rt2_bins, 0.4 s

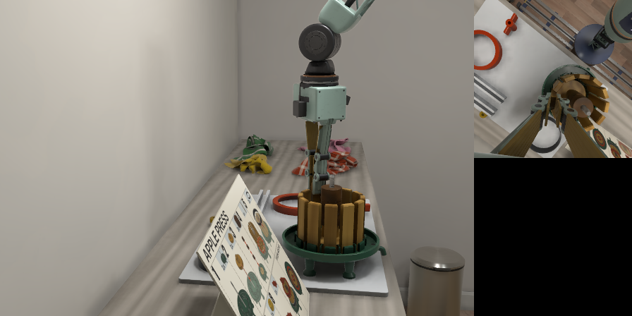R 657 -139 188, 0 0 -100, -49 87 0, 10. Base. Camera 638 1205 558, 15 -96 -22, -99 -16 -1

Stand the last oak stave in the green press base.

0 128 128 118 128 128 128 255 128 128 128
